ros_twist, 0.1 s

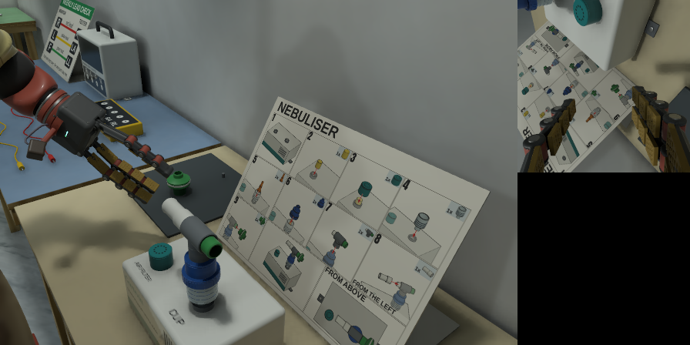R 440 105 169, 57 -56 -60, -18 63 -75, 71. Camera 198 -529 550, 52 70 -49, 81 -59 1

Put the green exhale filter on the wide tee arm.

twist: {linear: {x: 0.091, y: 0.245, z: -0.094}, angular: {x: 1.10, y: -0.44, z: -0.45}}
gripper: {position: 0.073}
